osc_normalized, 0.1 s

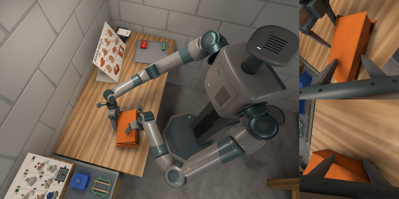R 691 -131 52, 4 47 -88, -24 -85 -47, 99. L 585 -37 128, 33 -9 -94, -94 -13 -32, 85. Base. Camera 614 304 1329, -15 -40 -90, -96 28 4

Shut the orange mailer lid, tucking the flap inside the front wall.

[0.000, 0.000, 0.000, 0.000, 0.000, 0.000, -0.55, 0.000, 0.000, 0.000, 0.000, 0.000, 0.000, -0.32, 0.000, 0.000, 0.000]
